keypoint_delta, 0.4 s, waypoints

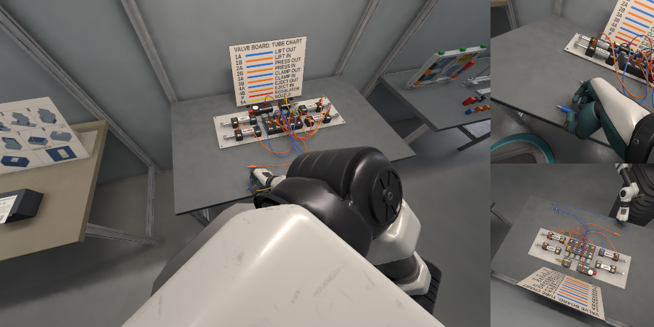R 31 669 272, -33 94 -8, -23 0 97, 10, tips 17 29 106, 18 65 108, 7 43 75, -10 40 66, -21 39 60. Base. Head -45 60. Camera 695, 0 87 50, 100 0 0

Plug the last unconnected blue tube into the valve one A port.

R498501502501500496498500505t500500500i500500500m500500500r500500499l499500500 B500500500
